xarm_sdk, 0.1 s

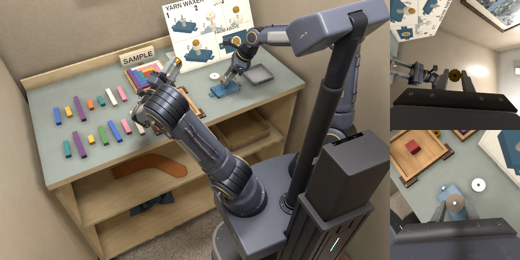R 504 2 918, 24 42 -88, 87 -48 1, 42. L 474 223 1079, 52 -74 42, -5 47 88, 30. Camera -449 482 1742, 65 -22 -73, -37 -93 -5
right.set_servo_cartesian([504.5, 1.7, 918.0, 179.7, -28.7, 61.2])
right.set_gripper_position(328)
left.set_servo_cartesian([473.7, 223.2, 1078.9, 64.4, 11.8, 29.1])
left.set_gripper_position(233)

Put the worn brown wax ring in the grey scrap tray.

right.set_servo_cartesian([504.6, 1.7, 923.2, 179.6, -28.7, 61.2])
right.set_gripper_position(267)
left.set_servo_cartesian([473.8, 223.2, 1079.2, 64.3, 11.8, 29.1])
left.set_gripper_position(156)
